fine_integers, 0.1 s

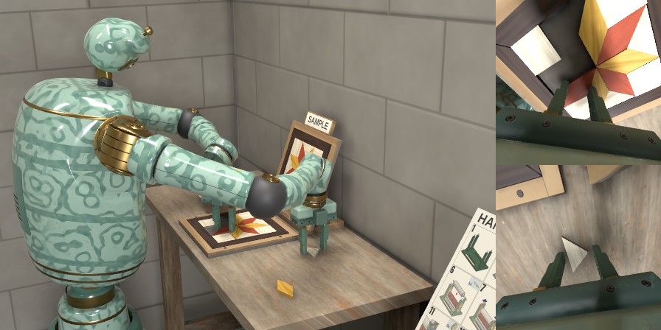R 547 -221 818, 0 0 -100, 100 1 0, 48. L 378 -19 831, 1 -1 -100, 71 -71 1, 34. Base. Camera -174 -1552 1512, 36 88 -30, 92 -39 -3
54702,-22074,81752,-22103,-22277,36,4774,37830,-1856,83064,28948,12029,50,3374,0,0,0

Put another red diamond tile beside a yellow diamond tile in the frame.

54611,-22091,81690,-22105,-22275,37,774,37800,-1807,83115,28986,12044,165,4874,0,-11,-3
